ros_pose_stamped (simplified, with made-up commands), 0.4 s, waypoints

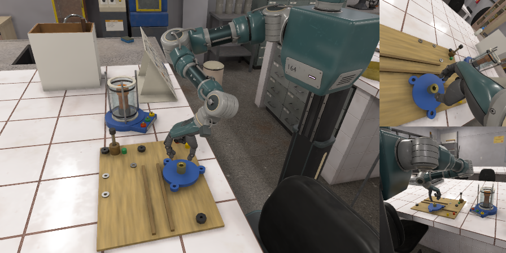R 464 -69 100, 0 -1 -100, 70 -72 1, 42, tips 15 19 124, 24 76 126, 7 75 126, -10 40 66, -22 39 59. Base. Camera 785 510 644, -43 -72 -55, -87 49 4
pose: {position: {x: 0.4640, y: -0.0687, z: 0.0997}, orientation: {x: 0.927, y: 0.376, z: -0.004, w: 0.006}}
gripper: {position: 0.0416}
thumb: {thumb_x: 0.0146, thumb_y: 0.0188, thumb_z: 0.1245}
index: {index_x: 0.0236, index_y: 0.0756, index_z: 0.1259}
middle: {middle_x: 0.0065, middle_y: 0.0751, middle_z: 0.1258}
ring: {ring_x: -0.0098, ring_y: 0.0402, ring_z: 0.0659}
little: {little_x: -0.0216, little_y: 0.0394, little_z: 0.0593}
base: {forward: 0.0000, left: 0.0000, turn_left: 0.000}

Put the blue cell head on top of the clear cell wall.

pose: {position: {x: 0.4627, y: -0.0663, z: 0.0556}, orientation: {x: 0.925, y: 0.381, z: -0.002, w: 0.003}}
gripper: {position: 0.0417}
thumb: {thumb_x: 0.0147, thumb_y: 0.0185, thumb_z: 0.1245}
index: {index_x: 0.0235, index_y: 0.0757, index_z: 0.1259}
ring: {ring_x: -0.0098, ring_y: 0.0402, ring_z: 0.0660}
little: {little_x: -0.0214, little_y: 0.0395, little_z: 0.0594}
